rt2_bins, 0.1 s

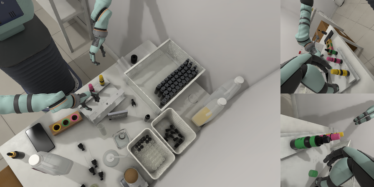R 603 91 76, 46 15 -88, -33 95 -1, 40, tips 13 13 105, 20 65 106, 5 66 105. L 470 247 169, 30 8 -95, -30 95 -1, 39, tips 12 -14 104, 20 -65 105, 6 -65 105. Base. Camera 917 9 928, -23 32 -92, 66 74 9

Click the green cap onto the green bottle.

0 130 130 123 128 128 128 129 128 128 128 128 128 128 128 128 128 128 128 128 128 127 128 133 128 128 128 128 128 128 128 128 128 128 128 128
